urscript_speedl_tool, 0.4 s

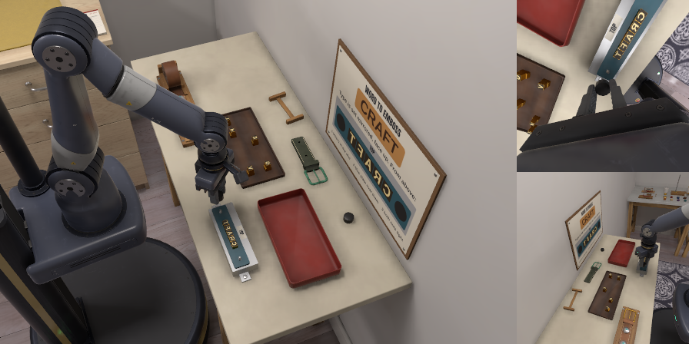R -105 1033 753, 0 100 0, -40 0 -92, 26. Base. Camera 1117, 0 78 62, 100 0 0

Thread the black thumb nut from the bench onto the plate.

speedl(in_tool([0.018, 0.027, 0.054, 0.01, 0.00, -0.09]), a=5)
rq_move(217)
set_base([0.000, 0.000, 0.000])
